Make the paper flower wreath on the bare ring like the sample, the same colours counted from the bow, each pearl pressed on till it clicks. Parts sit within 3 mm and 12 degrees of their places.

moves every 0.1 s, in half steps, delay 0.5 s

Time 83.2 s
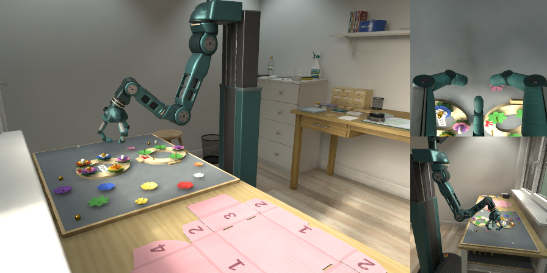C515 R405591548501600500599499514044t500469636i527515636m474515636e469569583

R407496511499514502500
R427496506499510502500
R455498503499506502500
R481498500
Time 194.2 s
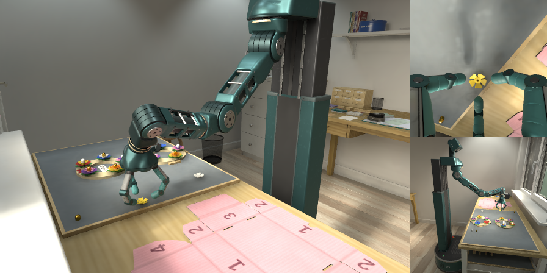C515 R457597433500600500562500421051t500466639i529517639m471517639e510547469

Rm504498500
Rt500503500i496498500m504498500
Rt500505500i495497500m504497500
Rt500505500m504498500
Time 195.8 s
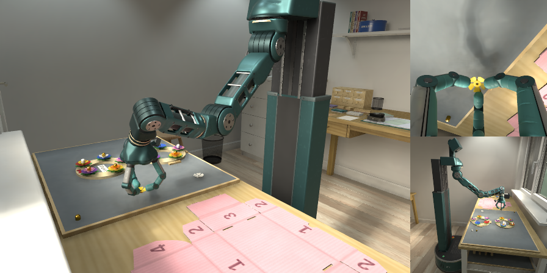C515 R456592439499600500562500421026t500475637i517510637m483510636e510550473

R480498611
R479498613502496501500
R479498613500496500500
R480498611500494500500
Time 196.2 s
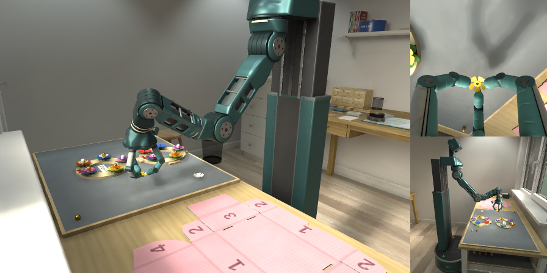C515 R452590462500600499565499424026t500475637i517510637m484510636e510560486

R480500611
R480498611502496501500
R480494611502496501500
R481492607500494500500
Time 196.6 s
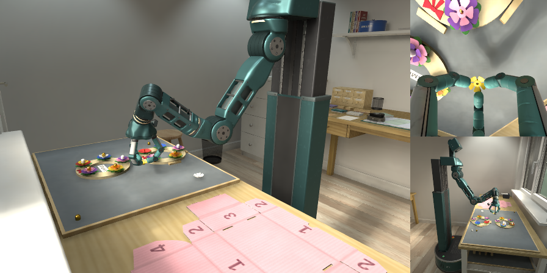C515 R448590486500600500567500426026t500475637i517510637m484510636e510565499

R483492587500496500500
R489492563
R494496534
hold
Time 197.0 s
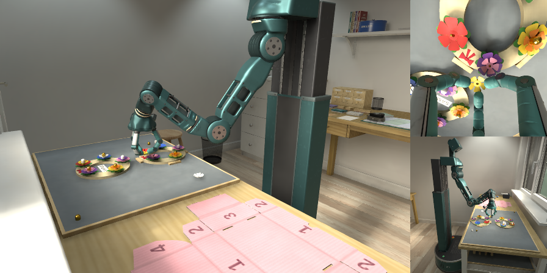C515 R443589509500600499569500428026t500475637i517510637m484510636e510567510

hold
hold
hold
R501512498
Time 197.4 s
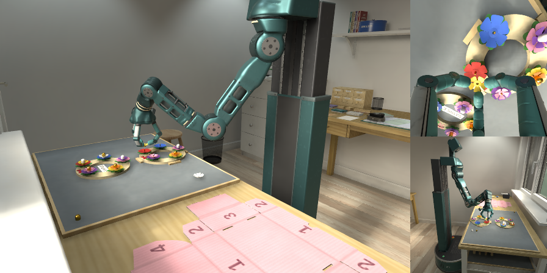C515 R440588528500600499571499430026t500475637i517510637m484510636e507566519

R501524498
R501526498
R500520500
R500516500
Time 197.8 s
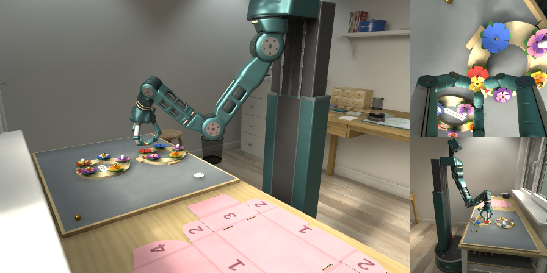C515 R440588529500600500571500430026t500475637i517510637m484510636e507566519

R500514500
R500508500
hold
hold
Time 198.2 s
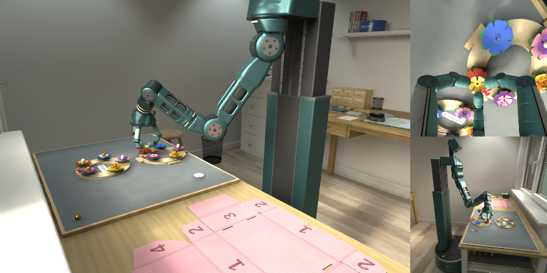C515 R440591529500600500571500430026t500475637i517510637m484510636e509567519

R500500500
Rt500501499i498499499m501500500
Ri499500500
Rt500499500i501500500m499500500
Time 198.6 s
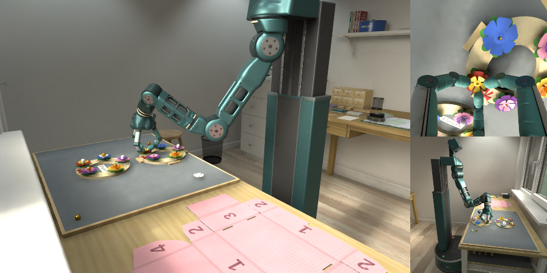C515 R440594529500600500571500430026t500475637i517510637m484510636e510568519

Rt500498500i501501500m499501500
Rt500497501i502501500m498501500
Rt500496500i505503500m494503500
Rt500493500i509505500m491505500
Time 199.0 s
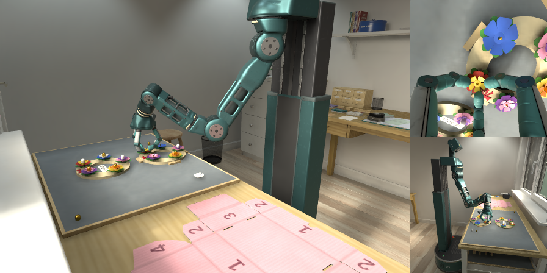C515 R440594529500600500571500430026t500475637i517510637m484510636e510568519

Rt500496500
Rt500498500
hold
R499498497
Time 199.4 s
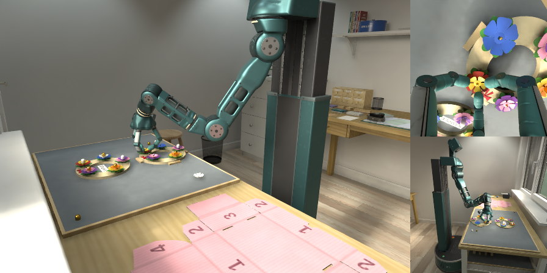C515 R440594529500600500571500430028t500474637i518511637m483510637e510568519

R498488485500496500500
R496478467499492502500
R489478436497486501500
R485484407497480503500
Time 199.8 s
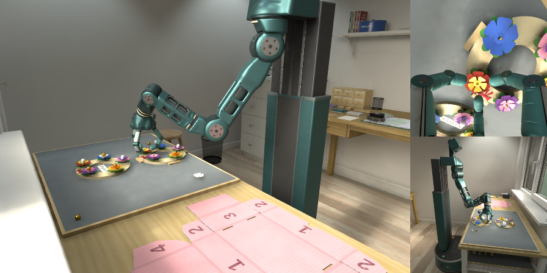C515 R440594529500600500571500430044t500468637i526515637m474515637e510568519

R484488390497478503500
R483492386497476503500
R481490385494476505500
R483488388494476505500
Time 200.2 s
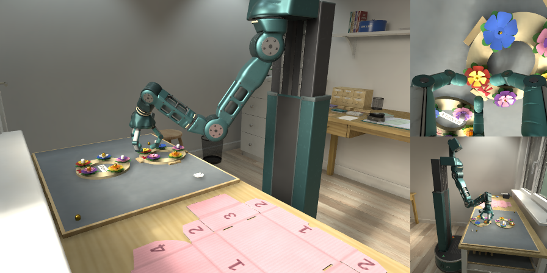C515 R439592526500600500573500432045t500469637i527516637m474515637e509568518

R483484388496476505500
R483482388496476505500
R483482386496476505500
R483482388496476505500
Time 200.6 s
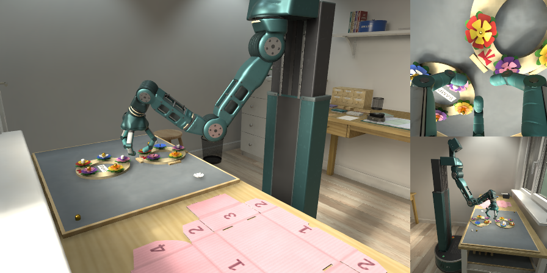C515 R436589505498600498583500444045t500469637i527516637m474515637e507565510

R483480388496476505500
R482480390496476505500
R483482388496476507500
R483482388498476508500
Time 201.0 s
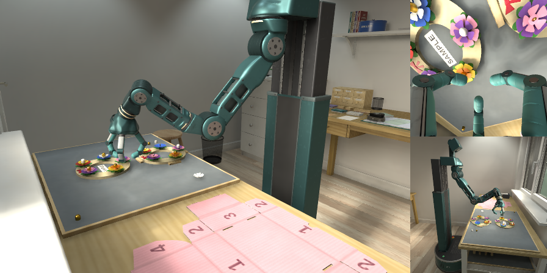C515 R432586481495600495591502459045t500469637i527516637m474515637e504561500

R483480388498476508500
R483480388498476508500
R483482388496476507500
R481482392498476508500
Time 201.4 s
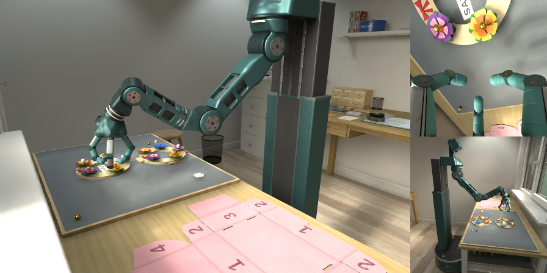C515 R428582457494599492597504476045t500469637i527516637m474515637e501553489

R484484411498480506500
R489488436499486504500
R493494469
R497496491497498501500
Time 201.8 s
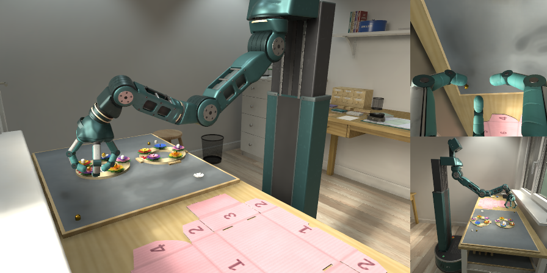C515 R425579434491599489599509493045t500469637i527516637m474515637e498542477

hold
R499500502
R500502500
R500512500e502512501
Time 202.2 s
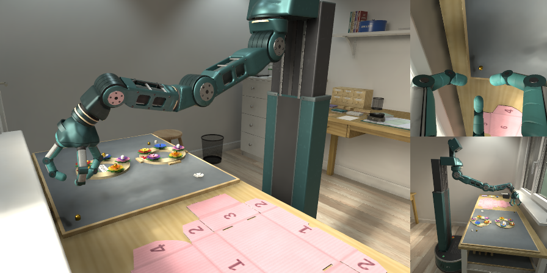C515 R422575415489599487599512507045t500469637i527516637m474515637e494524467

R500526500e502528501
R500542500e502544501
R500550500e502548501
R500554500e500548500
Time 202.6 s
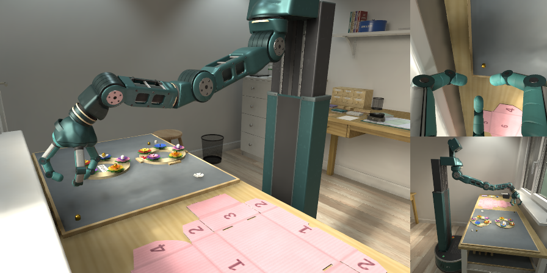C515 R421575413489598486599513508045t500469637i527516637m474515637e494523467

R500546500e500546500
R500532500e500540500
hold
R500502500
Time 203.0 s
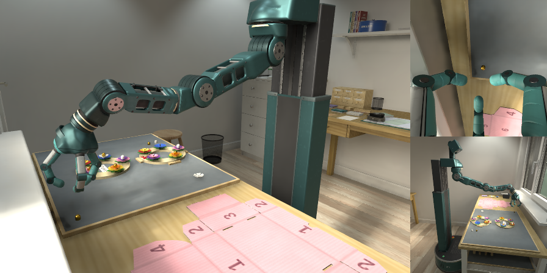C515 R421580413489598486599513508045t500469637i527516637m474515637e494528467

hold
hold
hold
R501518498t500501500i497498500m503498500
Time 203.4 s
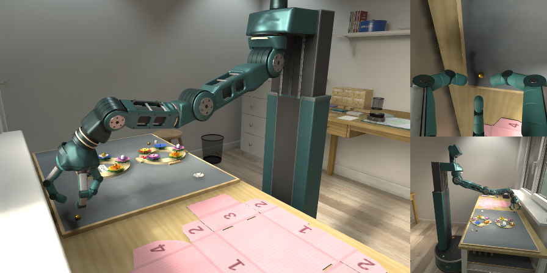C515 R421590413489598486599513508045t500469637i527516637m474515637e494538467

R501532498t500507500i492495500m508496500
R501538498501500503500t500511500i490494500m510494500
R501532498t500511500i495497500m505497500
R501526498t500503499i495497499m504498499
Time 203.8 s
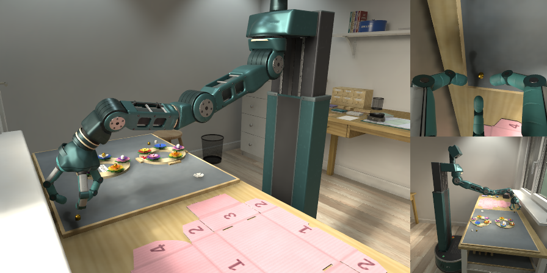C515 R421590413489598486599513508045t500469637i527516637m474515637e494538467

R498516499t500502499
R498508499t500497499i498499499
Rt500499500i499499499m502499500
Rt500499500m500500501
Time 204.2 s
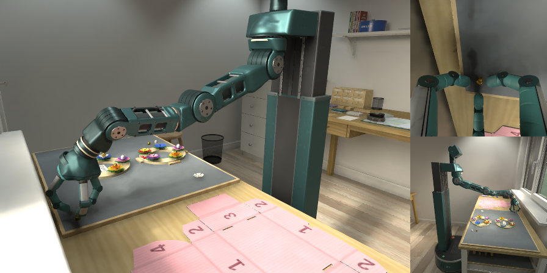C515 R421596413488598487599513508029t500476637i520511637m481511637e494538467

Rt500501500i499499500m501500500
R502502501t500502500i500500501
Rt500501500i499500500m502499499
Rt500501500
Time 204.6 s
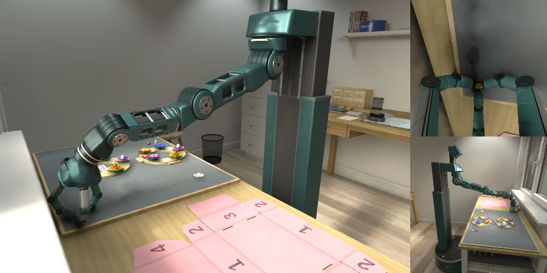C515 R421599413488598487599513508024t500478636i517510636m483510636e494536466

Rt500505500i498499500m502499500
R497498501498500499500i496498500m504498500
Ri496498500
Rt500504500i496498500m504498500
Rt500504500i496498500m504498500
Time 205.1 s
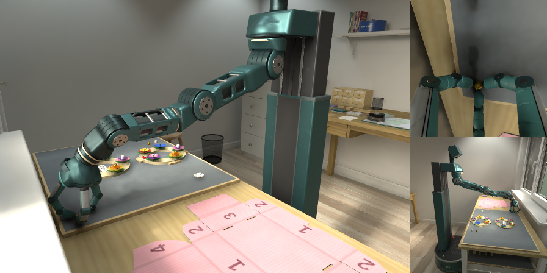C515 R421600413488598487599513508022t500479636i516509637m484509636e494536466

R503500499i496498500m504498500
Rt500504500i496498500m504498500
Rt500500499i499499499m501499499
Rt500500499i498499498
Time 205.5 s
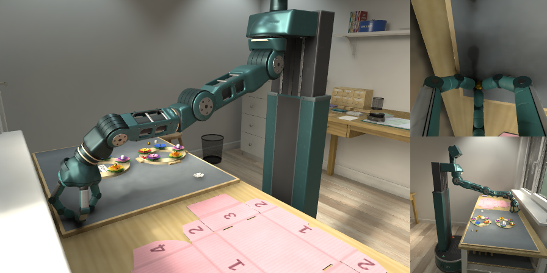C515 R421599413488598486599513508014t500484636i513508636m487507636e494537467

R500500500
R499496502
R501490509503502497500
R507486519506502494500t500501500
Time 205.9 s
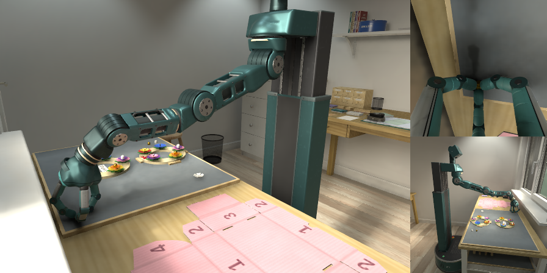C515 R421599413488598486599513508008t500487636i511506637m490506637e494537467

R512488535514504490500
R518498550517504484500
R516504543516504484500
R513510531512504489500m501499499
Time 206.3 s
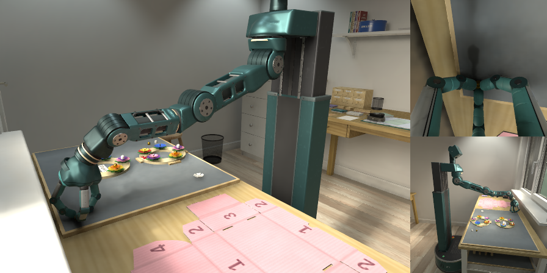C515 R421599413488598486599513508008t500487636i510506636m490506636e494538467

R505512516t500501499
R502516507503500499500m501499499
hold
hold
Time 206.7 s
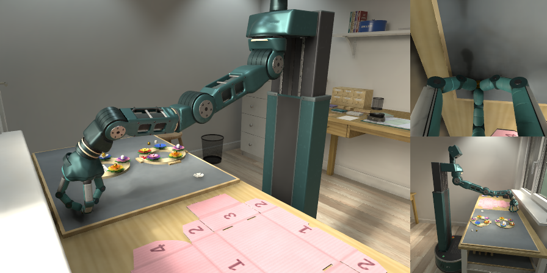C515 R424597420495600494600506506008t500487636i510506636m490506636e494539468

Ri499499500
Ri499500500m501500500
Rt500499500i501500500m499500500
Rt500498500i501501500m499501500
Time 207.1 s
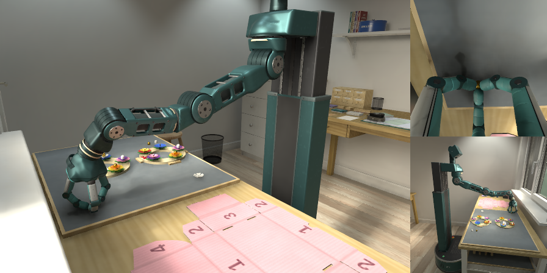C515 R426599424500600499600500505008t500487636i510506636m490506636e493539468

Rt500497500i502501500m498501500
Rt500497500i503502500m497502500
Rt500496500i504502500m496502500
Ri504502500m496502500
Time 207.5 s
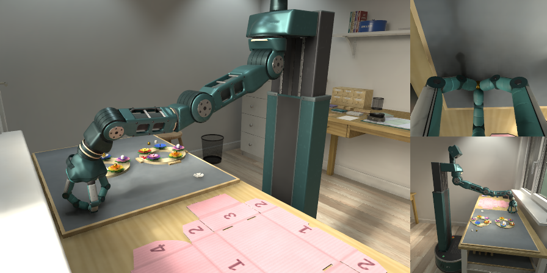C515 R426599424500600499600500505008t500487636i510506636m490506636e493538468

Rt500498501
R500500500
hold
Ri501501500
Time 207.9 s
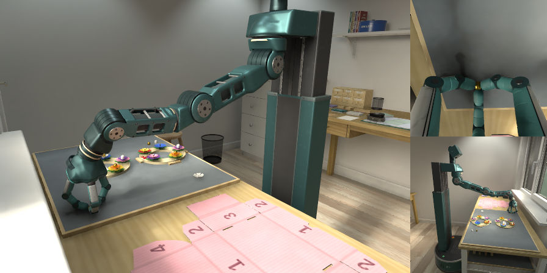C515 R426600424500600499600500505012t500484636i512507636m488507636e493538468

hold
Rm499500501
hold
Rt500503500i498499500m502499500
Rt500505500i496498500m504497500
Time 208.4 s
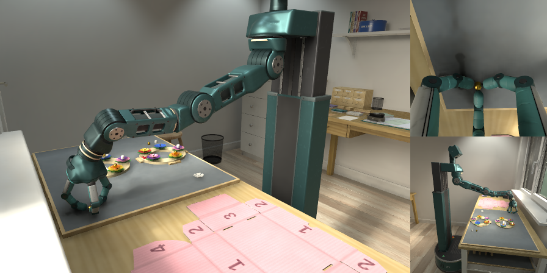C515 R426600424500600499600500505020t500481637i516509636m484509636e493538468

R498498499t500505500
Rt500505500i496498500m504498500
Rt500504500i496498500m504497500
Rt500504500i496498500m504497500
Rt500500499i499499499m501499499
R500502500t500502498i497498497m503498497
Rt500504496i494497495m506497494
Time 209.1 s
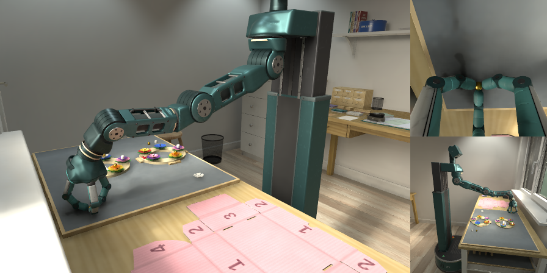C515 R425600424500600499600500505012t500486637i513508636m488507637e493538468

R500500500
R500496500
R500490500
R500488500
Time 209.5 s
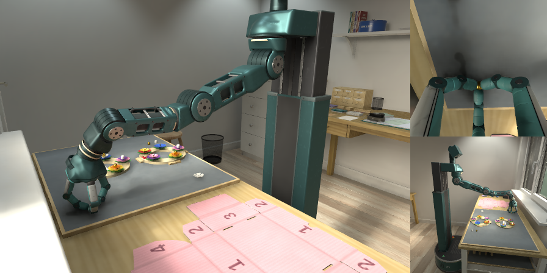C515 R425600424500600499600500505009t500488637i512507637m489506637e493538468

R500492500
hold
hold
hold
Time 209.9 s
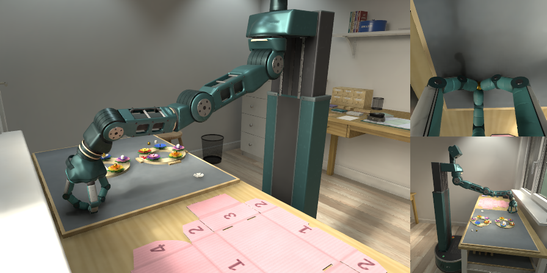C515 R425599424500600499600500505008t500489636i511507636m490506636e493538468

R500494500
R500482500e499474497
R500464500e499454497
R500450500500500500500e499444497
R502448501e500452500
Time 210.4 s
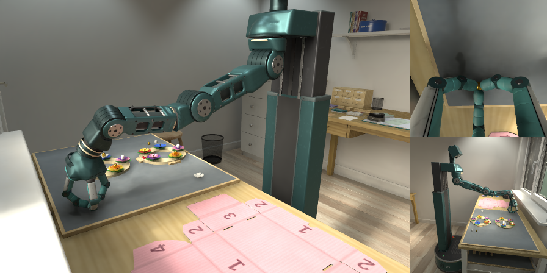C515 R425598424500600499600500505008t500489636i511507636m490506636e493538468

R502450501e500454500
R500460500e500456500
R500478500e498470499
hold
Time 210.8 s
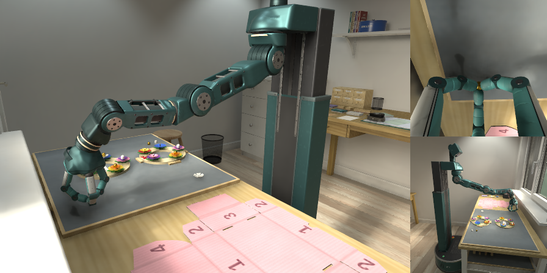C515 R425593424500600500600500505008t500489636i511507636m490506636e493533468

hold
hold
hold
hold
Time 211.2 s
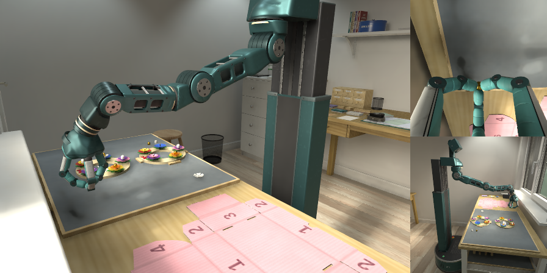C515 R425583424500600500600500505008t500489636i511507636m490506636e493523468

R504498520500504500500t500503498i494496495
R512500542500510500500
R520506569500514500500
R526506586500518500500
R532506600501522498500
